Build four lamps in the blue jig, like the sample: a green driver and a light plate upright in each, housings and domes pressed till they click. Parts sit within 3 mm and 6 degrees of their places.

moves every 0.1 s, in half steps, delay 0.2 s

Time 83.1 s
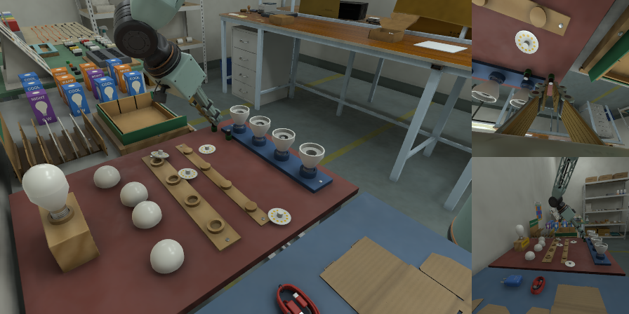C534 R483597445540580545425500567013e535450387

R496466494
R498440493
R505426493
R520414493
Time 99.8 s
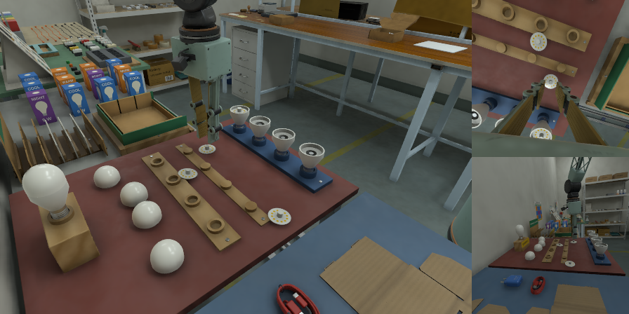C534 R480597419501600501426500567032e555426393

hold
hold
hold
R501508498
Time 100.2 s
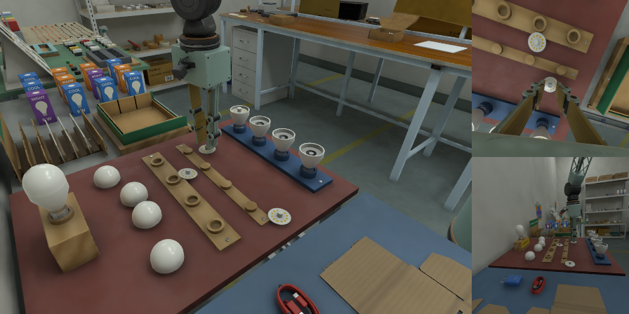C534 R480599419500600500426500567032e555426393

R501514498500500500477
R501514498
R500508500
hold
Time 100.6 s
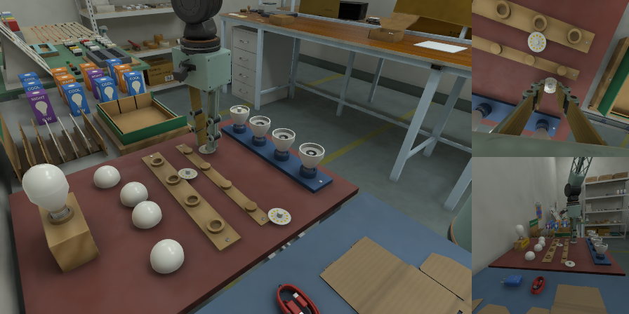C534 R480601418500600500426500567030e554427393

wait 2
R500502500500500500497
R500498500
R500486500
R504466501
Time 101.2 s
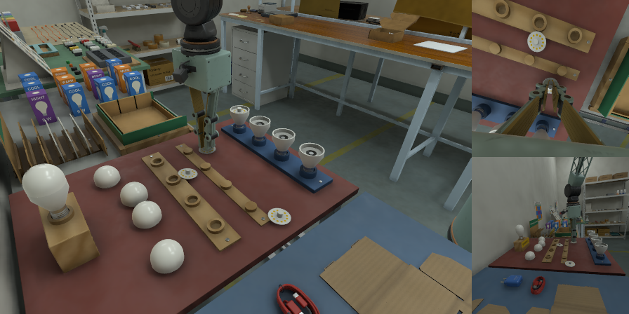C534 R480601418500600500426500567011e554428393

R514444503
R526430504
R547428507
R563434509
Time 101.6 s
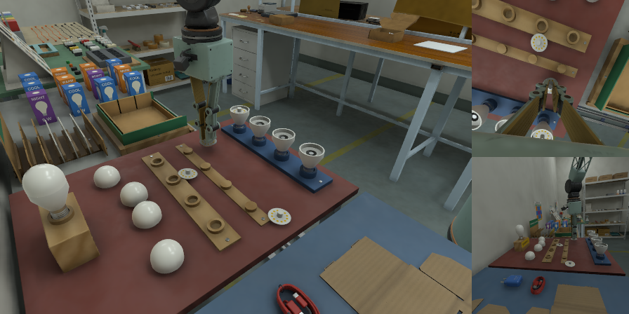C534 R482593419500600501426499567011e558423393

R577446512
R585458513
R589468514
R591476513
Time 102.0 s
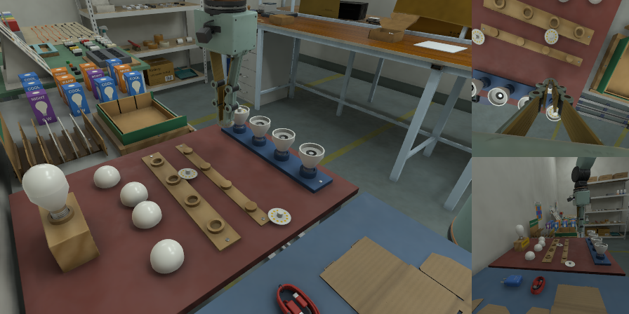C534 R496580420498600501426498567011e571411391

R581492511
R565506509
R537518505
R515520501
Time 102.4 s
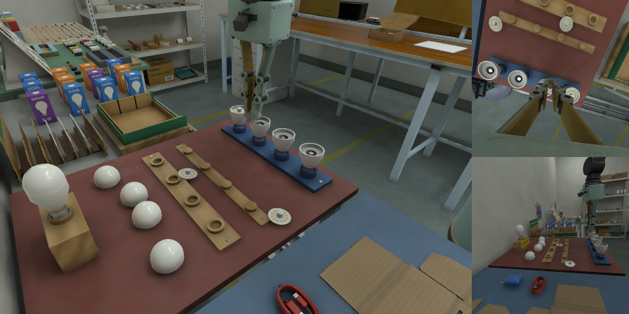C534 R515577423498600500426498567011e585402392

R502514501
hold
hold
hold
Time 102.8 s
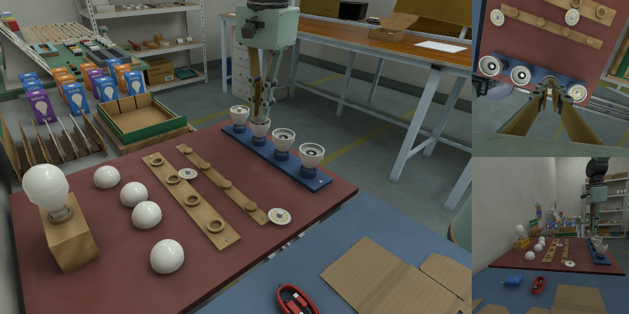C534 R517580423500600500426499567011e584403393

R500506500497498501500
R499512502
R499516502
R500514500498500499508
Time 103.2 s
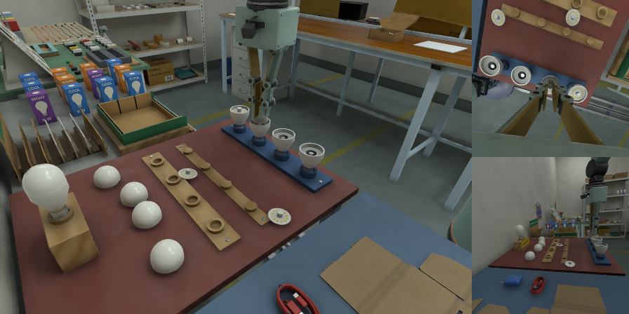C534 R517581423499600499425500566011e584403394

hold
hold
hold
hold
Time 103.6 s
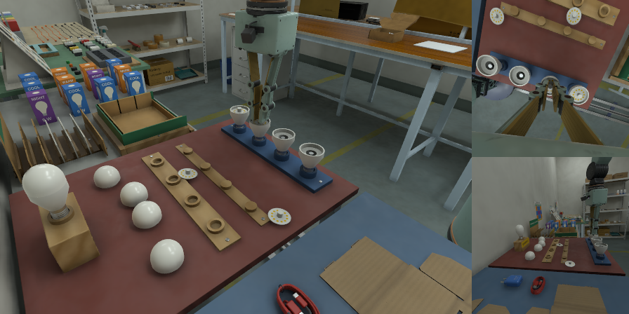C534 R516583423500600498425501566017e582404395

hold
R495486496
R485474488499500502513
R466476472499500504500
R443490457499500504500
